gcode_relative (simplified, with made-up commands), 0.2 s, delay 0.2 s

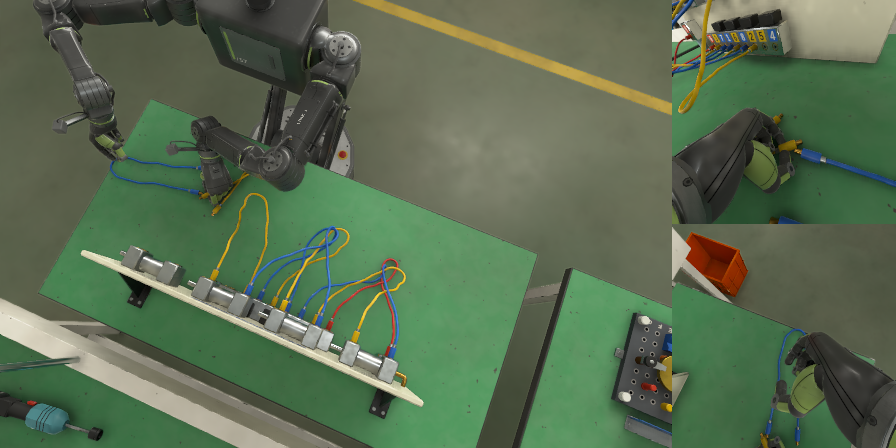R 473 -256 1000, 39 52 -76, 1 -83 -56, 15, tips 17 26 107, 17 68 107, 7 43 74, -10 40 66, -22 39 59. L 438 -48 845, 30 -24 -92, -64 -77 -1, 0, tips 18 -35 105, 19 -57 107, 6 -44 69, -10 -40 62, -21 -40 56. Base. Camera 653 462 2110, -22 -9 -97, -39 92 0

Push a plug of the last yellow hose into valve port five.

T1 G91 G1 X0.0 Y0.0 Z0.0 A0.0 B0.0 C0.0 S14.7
T2 G91 G1 X10.1 Y3.9 Z33.1 A-1.5 B2.7 C5.3 S0.0
T2 M100 (thumb) -1.0 4.7 3.9
T2 M100 (index) -1.2 -3.1 3.1
T2 M100 (middle) 0.0 0.0 -1.9
T2 M100 (ring) 0.1 -0.9 -1.4
T2 M100 (little) -0.3 -1.0 -1.9
